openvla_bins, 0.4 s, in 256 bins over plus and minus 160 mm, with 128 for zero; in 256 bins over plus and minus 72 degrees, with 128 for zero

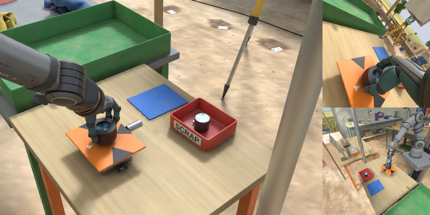R -129 48 819, -2 80 61, 44 -54 72, 51, tips 12 8 105, 18 71 106, 3 71 105. Base. Camera 616, 1 -79 -61

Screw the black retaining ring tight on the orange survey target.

128 128 128 128 148 143 109 130 146 122 128 115 125 128 122 126 128 128 128
